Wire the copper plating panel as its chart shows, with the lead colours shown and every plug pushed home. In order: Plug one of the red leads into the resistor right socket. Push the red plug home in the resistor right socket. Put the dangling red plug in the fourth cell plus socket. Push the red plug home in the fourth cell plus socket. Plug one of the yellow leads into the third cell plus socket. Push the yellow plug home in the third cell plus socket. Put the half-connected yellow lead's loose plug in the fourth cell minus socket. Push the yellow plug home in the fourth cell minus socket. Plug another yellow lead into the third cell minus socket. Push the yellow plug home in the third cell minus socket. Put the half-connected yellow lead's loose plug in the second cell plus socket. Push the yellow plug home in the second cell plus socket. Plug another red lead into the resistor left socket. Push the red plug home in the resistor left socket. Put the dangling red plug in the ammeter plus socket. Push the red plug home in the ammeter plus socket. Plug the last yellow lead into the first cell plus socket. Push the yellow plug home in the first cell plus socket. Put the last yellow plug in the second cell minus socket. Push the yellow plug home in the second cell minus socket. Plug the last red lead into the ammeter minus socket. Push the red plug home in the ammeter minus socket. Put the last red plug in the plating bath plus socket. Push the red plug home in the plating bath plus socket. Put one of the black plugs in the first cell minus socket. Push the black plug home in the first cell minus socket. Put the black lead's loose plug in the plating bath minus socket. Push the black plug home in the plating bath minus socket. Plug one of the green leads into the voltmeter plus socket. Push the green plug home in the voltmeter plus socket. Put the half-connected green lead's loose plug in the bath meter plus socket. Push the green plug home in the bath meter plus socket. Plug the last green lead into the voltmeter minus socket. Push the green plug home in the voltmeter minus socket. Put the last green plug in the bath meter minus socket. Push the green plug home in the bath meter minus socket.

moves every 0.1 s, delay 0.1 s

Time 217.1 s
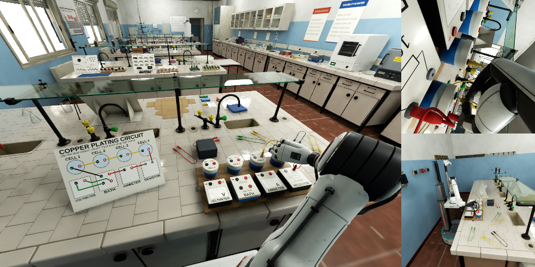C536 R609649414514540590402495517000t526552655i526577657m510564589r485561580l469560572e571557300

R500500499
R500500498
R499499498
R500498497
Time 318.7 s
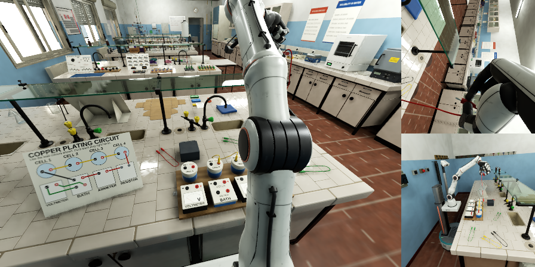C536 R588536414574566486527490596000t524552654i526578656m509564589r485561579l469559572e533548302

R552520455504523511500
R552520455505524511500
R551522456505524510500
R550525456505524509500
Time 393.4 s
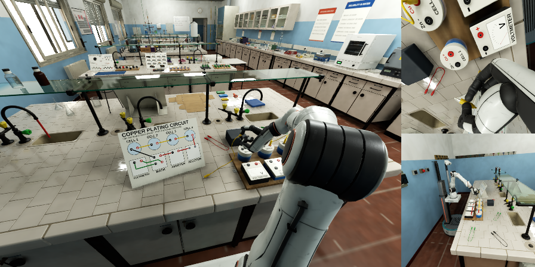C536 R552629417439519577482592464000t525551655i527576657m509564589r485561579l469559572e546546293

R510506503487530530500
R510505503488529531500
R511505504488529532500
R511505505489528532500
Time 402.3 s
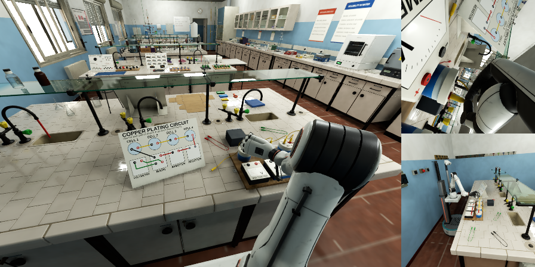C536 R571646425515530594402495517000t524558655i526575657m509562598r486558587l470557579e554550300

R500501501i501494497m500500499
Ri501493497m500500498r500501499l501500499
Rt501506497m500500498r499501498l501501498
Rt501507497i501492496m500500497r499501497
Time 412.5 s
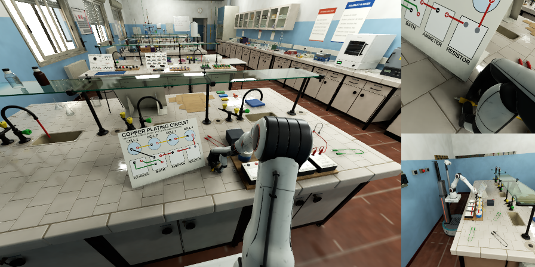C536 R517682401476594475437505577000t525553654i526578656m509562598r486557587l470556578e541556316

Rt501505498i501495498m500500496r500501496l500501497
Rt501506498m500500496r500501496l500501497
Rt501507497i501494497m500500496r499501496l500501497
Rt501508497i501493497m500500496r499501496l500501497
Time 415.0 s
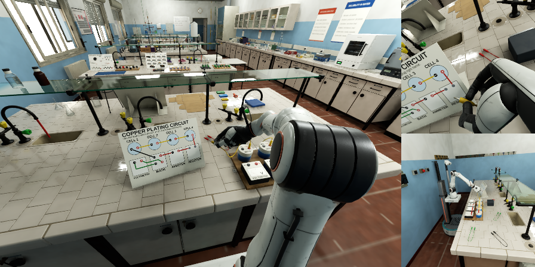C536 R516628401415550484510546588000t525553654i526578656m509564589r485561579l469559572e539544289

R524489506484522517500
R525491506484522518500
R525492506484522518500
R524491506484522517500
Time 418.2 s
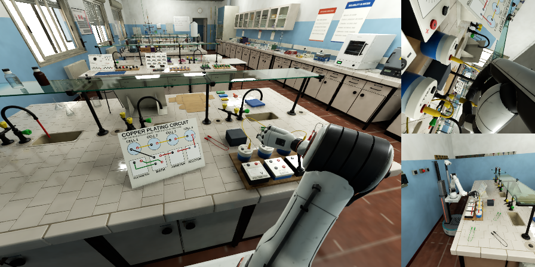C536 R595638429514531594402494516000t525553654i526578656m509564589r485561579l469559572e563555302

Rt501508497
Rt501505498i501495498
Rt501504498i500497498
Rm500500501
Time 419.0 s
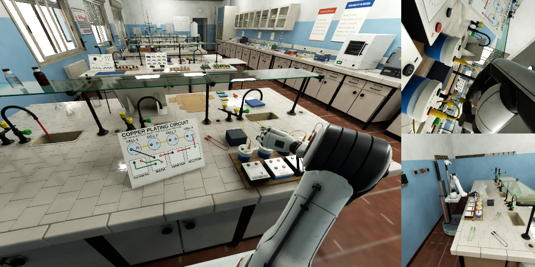C536 R595639429515531594402493518000t525553654i526579656m509564590r486561580l469559573e563554302

R499499499
hold
hold
hold
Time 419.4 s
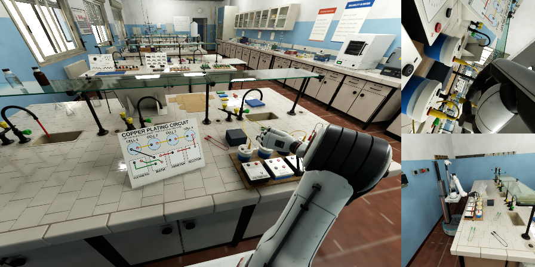C536 R595639429515531594402493518000t525553654i526579657m509564590r486561581l469559573e563554302

hold
R499502500
R499504501500499499500
R499505501
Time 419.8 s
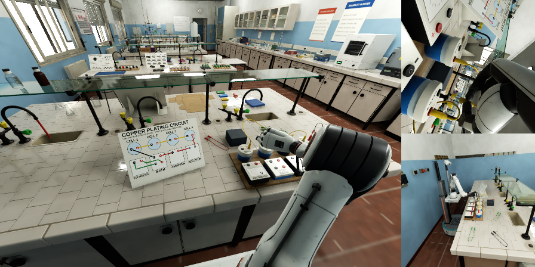C536 R595640429514531594402494517000t525553654i526579657m509564590r486561581l469559573e563555303

R499504501500500499500
R499504501500500498500
R499504500
R499504500500499499500
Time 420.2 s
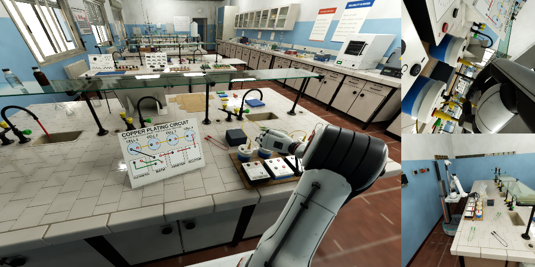C536 R595642430515531594401496517000t525553654i526579657m509564590r486561581l469559573e564556304

R499504500500499499500
R500504500
R500504499
R499504499
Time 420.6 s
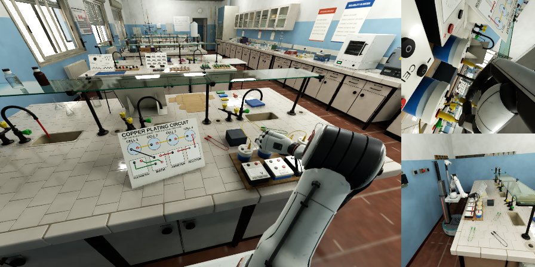C536 R595645430514531594401497516000t525553654i526579657m509564590r486561581l469559573e565557305

R499504499
R499504499
R499504499
R499504499
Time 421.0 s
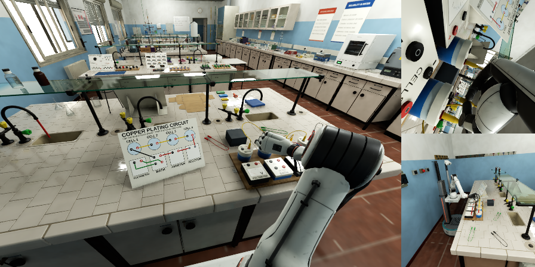C536 R595647430514531594401497516000t525553654i526579657m509564590r486561581l469559573e565557306

R499504499
R500503498
R500502498
R499502498
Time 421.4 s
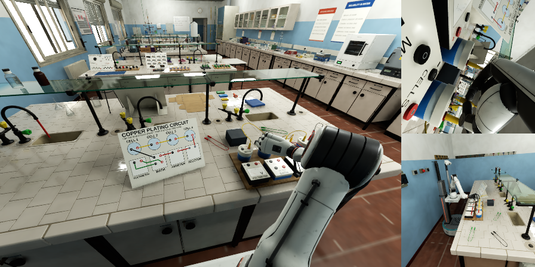C536 R595648430514531594401497516000t525553654i526579657m509564590r486561581l469559573e566558306

R499503498t501506498i501495498r500500499
R499503499i501494497l500500499
R499499499t502508497i501493497
Rt502508496i501492496r500501499
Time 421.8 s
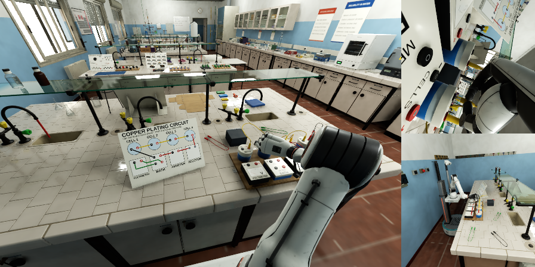C536 R595648430514531594401497516000t524553655i526579657m509564590r486561580l468560572e566558306

Rm500500499
hold
hold
hold
R499497499t502505498i501495498
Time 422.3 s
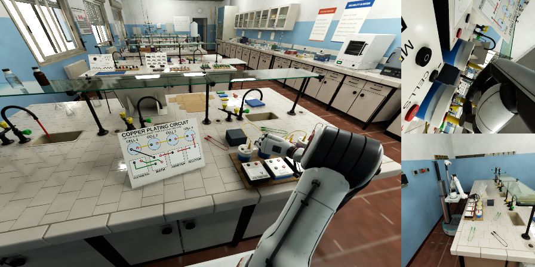C536 R594648430514531594401497516000t524553655i526579657m509564589r486561579l468560572e566558306

R499495499t502504498i501496498
Rm500500501
Rt501504498l501500501
Rr500500501
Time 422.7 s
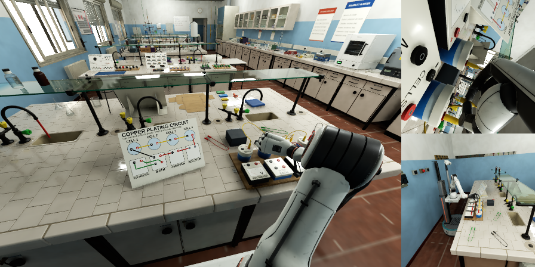C536 R594647430514531594401497516000t525553655i526579657m509564589r486561580l469560572e565557306

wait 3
R500499499
R501499499
R501500500
R501501500500500499500
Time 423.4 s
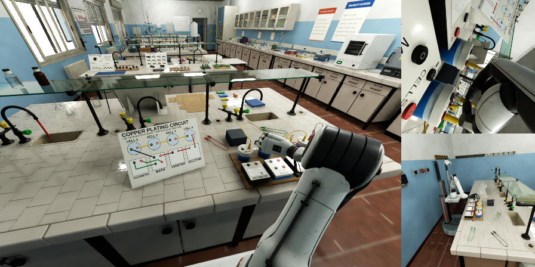C536 R595647430514531594401497516000t525553655i526579657m509564590r486561581l469560573e566558306

R500502499
R499502498
R499502497
R499502497
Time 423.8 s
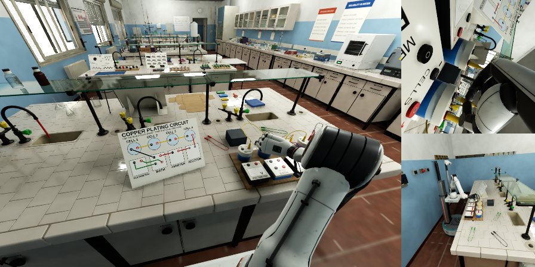C536 R595649430514531594401498516000t525553655i526579657m509564590r486561581l469560573e566558306

R499502497
R499502498
R499502499
Rt501505497i500495497
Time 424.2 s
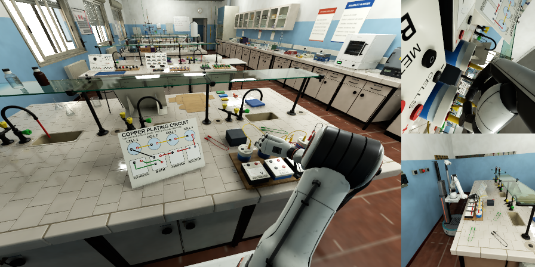C536 R595649429514531594401498516000t525553655i526579657m509564590r486561581l469560573e566558306

Rt501506497i501494497r499500499
Rt501507497i501493497l500500499
Rt502508496i502493496
Rt501509496i502491495
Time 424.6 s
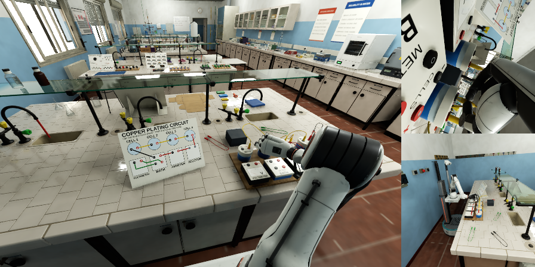C536 R595650429514531594401498516000t525553654i526579657m509564590r485561580l468560572e566558306

R500501499m500500499
R500502498
R499504498
R499506498
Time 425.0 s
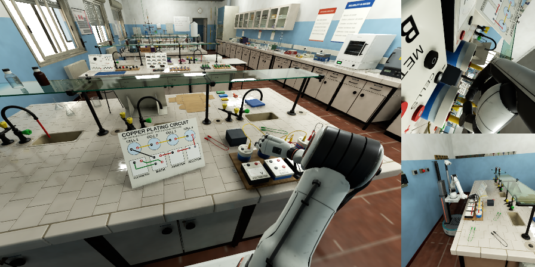C536 R595651429514531594401498516000t524553654i526579657m509564589r485561580l468560572e567558307

R500506499
R500505499
hold
R499504499500500500500
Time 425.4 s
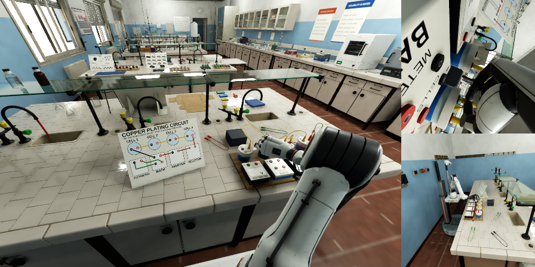C536 R595652429514531594401498516000t523553654i526579657m509564589r485561580l468560572e567559307

hold
hold
R500501499t502507497i501493496
Rt501502499i500497499
R500500499t500499500i500501500
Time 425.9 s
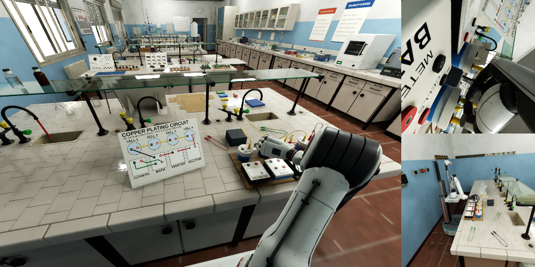C536 R595652429514531594401498516000t522553654i526579657m509564589r485561580l468560572e567559307

R499497499
R499490499t500498500i500502500
R499482499t500497500i500503500
R499478499i499504500m500499503r500499502l500499502
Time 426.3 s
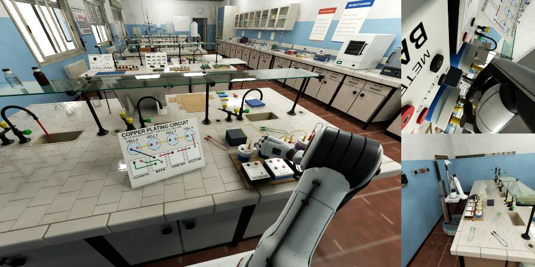C536 R595649429514531594401497516000t522552654i526581657m509564589r485561580l468560572e566557305

R499480499t501498500m500499508r500500505l500500504
R500488499t502499500m500499508r500499506l501499505
R500496499m499500509r501495506l502497508
Rm499502505r501496506
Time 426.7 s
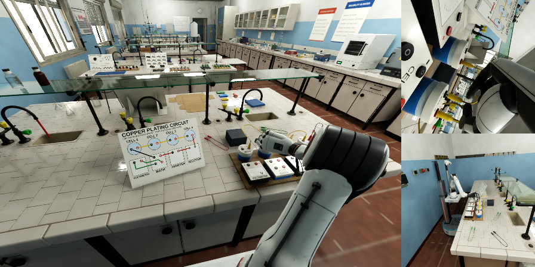C536 R595643429514531594401498516003t524549654i525584657m509563597r485560585l468558577e564555304

Rm500500503r500499507l500500502
Rt500503500i500496499m500499506l501499503
Rt500505500i501494499l501499503
R499499500r500500501
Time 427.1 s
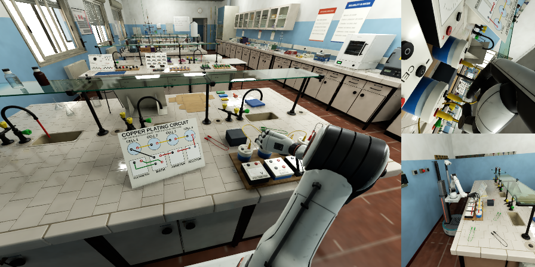C536 R595643429514531594401498516000t524551654i525583657m509562604r486557593l470556583e564555303

Rt500503500i500495500m500500501
Rt500503500i500495500
Rt500503500i500495500
Rt500504500
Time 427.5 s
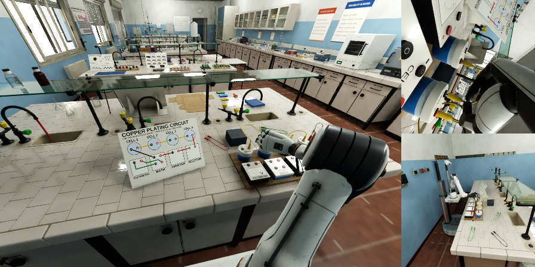C536 R595643429514531594401498516000t524555654i526577657m509561605r486557594l470555584e564555304

Rt500504500i500498500
R499500499t501501499i501497499m500500499
R499502499t501501499i501496498m500500496r500501496l500501497
R499503499m500500495r500500496l501500496
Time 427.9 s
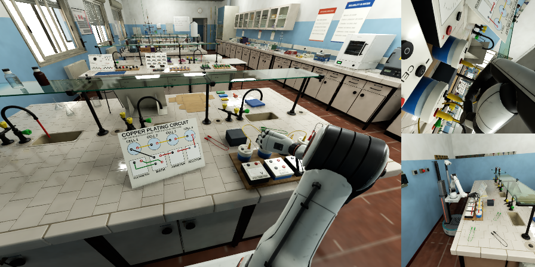C536 R595643429514531594401498516000t525557655i527575657m509561604r486557593l470556584e564556304

R499504499t500502499m500500496r500500496l501501496
R499505499t501505497i501495497m500500496r500501496l500501497
R500506499t501508496i501492495m500500496r500500496l500501497
R500507499t502509496i502491495m500500496r500501496l500501497
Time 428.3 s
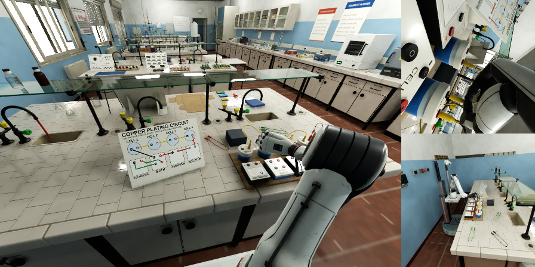C536 R595645429514530594401498516000t524557654i527574657m509562598r486558587l470557579e565556305

R499509499i502491495m500500496r500501496l501501497
R499510499m500500496r500501496l501501497
R499512499m500500496r500501496l500501497
R499511499m500501496l500501497
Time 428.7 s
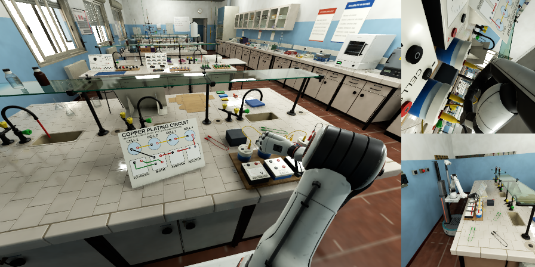C536 R595646429514530594401497516000t524558654i527574657m509562593r486558583l470558575e565557305

R499513499r499502498
R499515499m500502498r499502498
R499517499
R500500501500500500500
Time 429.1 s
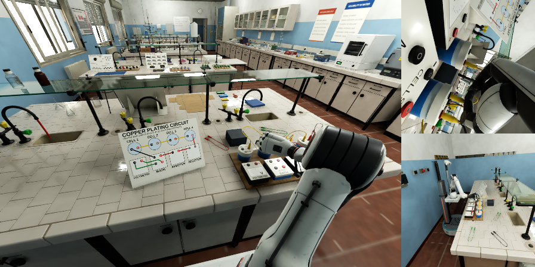C536 R595646430515529594401497516000t524558654i527574657m509564589r486560580l469559572e566557306

Rr500501499
hold
hold
hold
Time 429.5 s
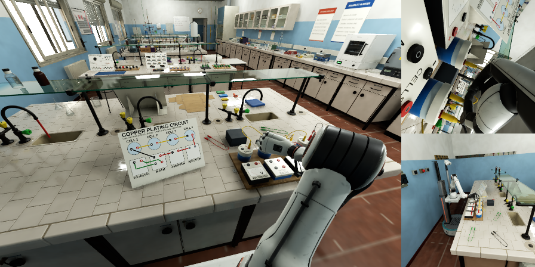C536 R595645429515530594401497516000t524558654i527574657m509564589r486561579l469559572e565557305

hold
R500500499
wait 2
R499500500
hold
Ri501491495
Rt501504497i500496497m500499503r500499502l501499502
Rt500495499i499505499m500500506r500499505l501498504
Rt501490500i499512500m499498512r500495510l501497509
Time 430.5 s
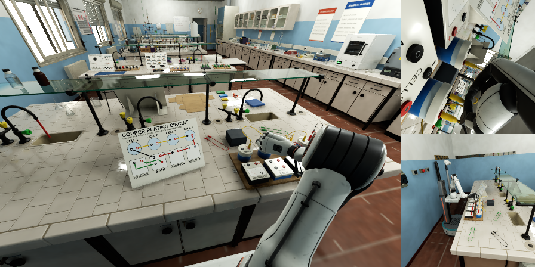C536 R595645429515530594401497516000t524557654i527574656m509563591r486560581l469558573e565557305

Rt500489501i498512501m499499508r500497511l500498506
Ri499507501
Rt500498501m500500503r500500503l500500502
Rr500501502l501500502
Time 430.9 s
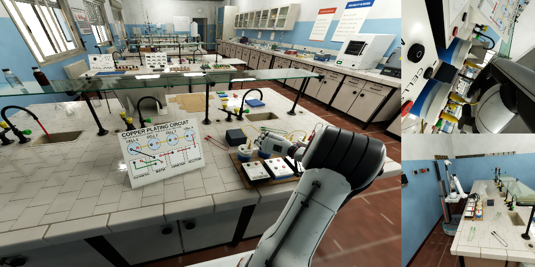C536 R595646429515530594401497516006t524547654i525586657m509562600r486557593l469556581e565557305

R499499498m500500503l501500503
R499497492m500500503
R498495485l500500502
R496493475
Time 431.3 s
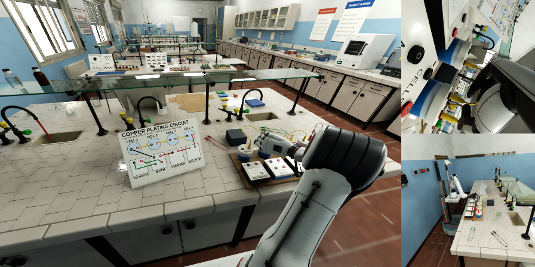C536 R595645427515530594401497516006t524547655i525587657m509561604r486558594l470556584e564555303

R494490467
R490478459500497498500
R486466458500494494500
R482460477499488488500
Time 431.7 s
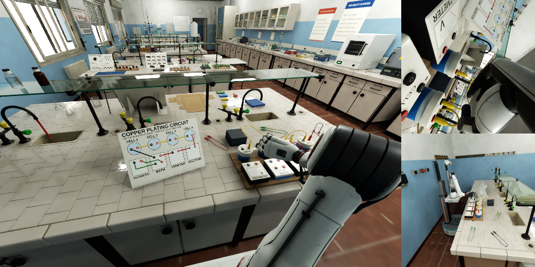C536 R591638412513529595401500514006t524547655i525587657m509561605r486558594l470556585e556548290

R478460501499482482500
R477464517499479478500
R478468521499479476500
R477471522500479475500
